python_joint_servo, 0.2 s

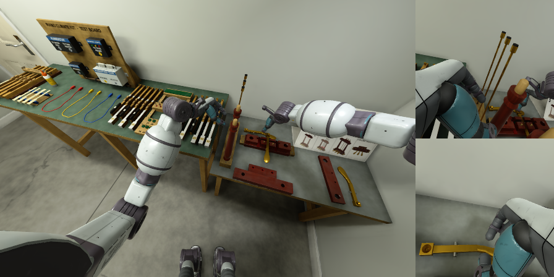R joints 88 50 -104 81 -127 48 -90, 778 -363 71, -7 24 -97, 80 -56 -20, 16, tips 24 33 133, 26 84 135, 9 54 93. L joints 34 13 -20 116 39 -73 45, 643 -56 303, -7 -73 -68, -100 8 1, 29, tips 21 -24 153, 22 -92 155, 9 -54 93. Torso joints 524. Base. Camera 155 3 790, 59 2 -81, 3 -100 0
right.servo_j([1.537, 0.876, -1.807, 1.415, -2.218, 0.841, -1.569])
right.gripper.move(0.016)
right.move_thumb(0.024, 0.033, 0.133)
right.move_index(0.026, 0.084, 0.135)
right.move_middle(0.009, 0.054, 0.093)
left.servo_j([0.596, 0.220, -0.351, 2.027, 0.684, -1.267, 0.791])
left.gripper.move(0.029)
left.move_thumb(0.021, -0.024, 0.153)
left.move_index(0.022, -0.092, 0.155)
left.move_middle(0.009, -0.054, 0.093)
torso.move(0.524)
base.move(0.000, 0.000, 0.000)

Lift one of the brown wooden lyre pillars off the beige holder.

right.servo_j([1.539, 0.866, -1.848, 1.416, -2.326, 0.778, -1.601])
right.move_thumb(0.024, 0.032, 0.133)
left.servo_j([0.596, 0.220, -0.351, 2.026, 0.685, -1.266, 0.790])
left.move_thumb(0.022, -0.024, 0.153)
left.move_index(0.022, -0.092, 0.154)
